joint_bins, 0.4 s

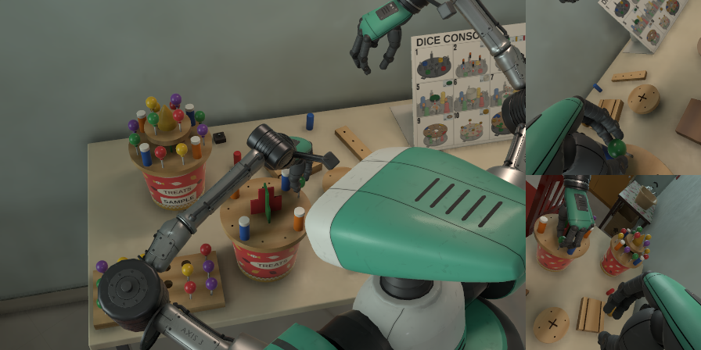R joints 142 72 -91 82 124 -99 -38, 478 -370 357, -1 0 -100, 49 87 -1, 22, tips 15 28 125, 24 65 126, 7 65 126, -10 40 66, -22 40 59. L joints 112 23 -77 108 86 -67 29, 436 -119 217, -4 -6 -100, -48 87 -3, 19, tips 15 -29 124, 24 -63 125, 6 -63 125, -10 -43 56, -22 -42 51. Torso joints 143. Base. Camera -137 486 1126, 51 -45 -73, -66 -75 0

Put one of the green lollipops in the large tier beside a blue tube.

128 128 128 128 128 128 128 59 128 128 128 128 128 128 128 128 128 128 128 128 128 128 128 128 128 128 128 128 128 128 70 128 133 128 128 123 128 128 123 128 128 128 128 128 128 128 128 128 128 128
